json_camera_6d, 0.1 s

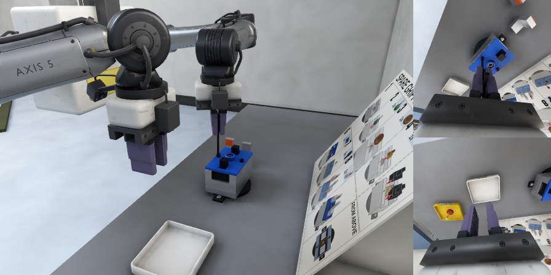R -86 34 437, 1 92 40, 39 -37 84, 19. L 26 -23 655, 2 91 40, 100 -4 5, 5. Base. Camera 390, -2 -92 -40
{"right": {"position": [-0.086, 0.034, 0.437], "rotation": [-0.919, -0.149, 0.366, 0.395, -0.372, 0.840], "gripper": 0.019}, "left": {"position": [0.026, -0.023, 0.655], "rotation": [-0.061, -0.401, 0.914, 0.998, -0.044, 0.047], "gripper": 0.005}, "base": [0.000, 0.000, 0.000]}

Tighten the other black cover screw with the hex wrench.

{"right": {"position": [-0.086, 0.034, 0.436], "rotation": [-0.919, -0.149, 0.366, 0.395, -0.372, 0.840], "gripper": 0.019}, "left": {"position": [0.027, -0.024, 0.655], "rotation": [-0.540, -0.329, 0.774, 0.841, -0.230, 0.489], "gripper": 0.000}, "base": [0.000, 0.000, 0.000]}
